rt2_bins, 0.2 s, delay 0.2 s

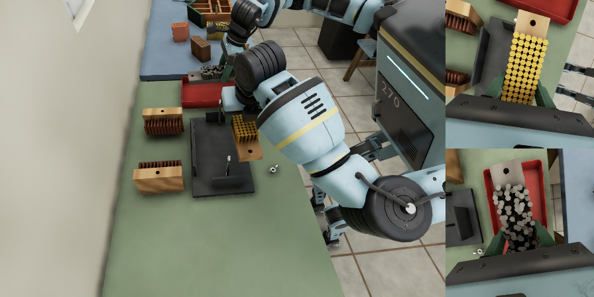R 587 -285 94, 31 2 -95, 8 -100 0, 56. L 574 15 162, 1 -30 -95, -100 -5 0, 56. Base. Camera 683 430 596, -10 -60 -80, -99 11 4

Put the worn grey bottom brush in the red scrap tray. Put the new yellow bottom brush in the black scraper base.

0 128 128 127 128 128 127 147 128 127 128 128 128 128 148 128 128 128
